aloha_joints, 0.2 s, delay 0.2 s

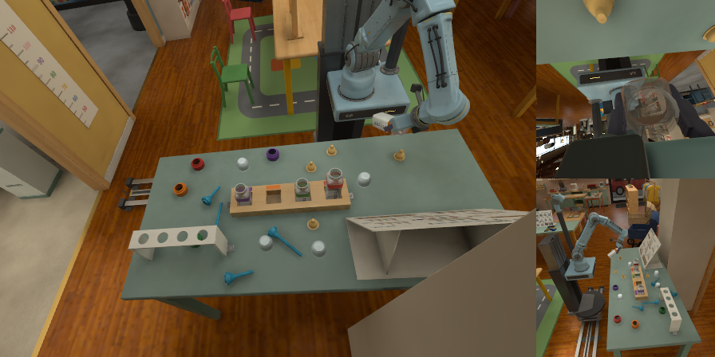R joints -9 30 2 103 -36 96 -29, 451 53 126, -52 -21 -83, 28 -96 7, 47. Torso joints 497. Base. Camera 1085 -319 806, -56 -10 -82, 1 99 -13
[-0.159, 0.526, 0.041, 1.801, -0.637, 1.678, -0.509, 0.65, 0.497, 0.000, 0.000, 0.000]

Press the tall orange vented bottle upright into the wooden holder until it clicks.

[0.007, 0.421, -0.019, 1.820, -0.592, 1.468, -0.575, 0.52, 0.497, 0.000, 0.000, 0.000]
